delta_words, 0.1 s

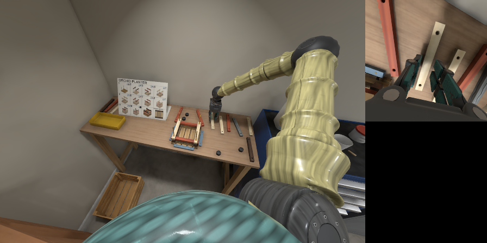R 240 733 751, 0 100 0, 100 0 -10, 31. Base. Head -27 46. Camera 783, 0 72 69, 100 0 0

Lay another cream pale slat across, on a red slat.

R right 2 down 12 near 2
